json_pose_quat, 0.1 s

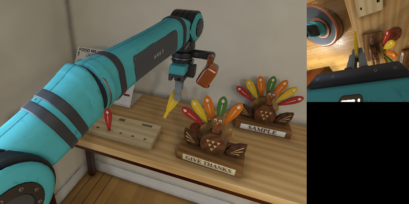R 594 -54 292, 0 -1 -100, 99 11 0, 7. Camera -8 -260 606, 79 39 -48, 46 -89 4
{"arm": {"position": [0.594, -0.054, 0.292], "rotation": [0.003, 0.666, 0.746, -0.002], "gripper": 0.007}}

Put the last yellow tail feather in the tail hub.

{"arm": {"position": [0.608, -0.134, 0.291], "rotation": [-0.017, 0.670, 0.742, 0.015], "gripper": 0.000}}
